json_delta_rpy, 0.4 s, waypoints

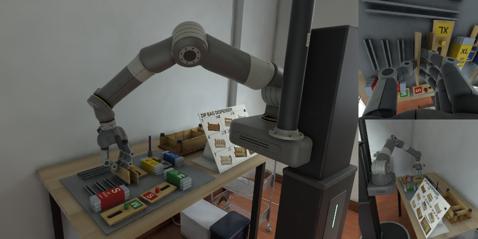R 452 478 83, 3 -20 -98, 17 -97 20, 0, tips 0 -13 175, 30 10 178, 0 10 178, -30 11 177. Base. Camera -404 749 493, 81 -54 -24, -55 -84 2

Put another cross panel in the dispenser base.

{"arm": {"position": {"x": 23.8, "y": -53.7, "z": 73.7}, "rotation": {"roll": -0.1, "pitch": 0.1, "yaw": 0.0}, "thumb": {"thumb_x": 0.0, "thumb_y": 22.3, "thumb_z": -10.6}, "index": {"index_x": 0.0, "index_y": -11.0, "index_z": -4.7}, "middle": {"middle_x": 0.0, "middle_y": -12.9, "middle_z": -5.1}, "ring": {"ring_x": 0.0, "ring_y": -9.7, "ring_z": -3.8}}}
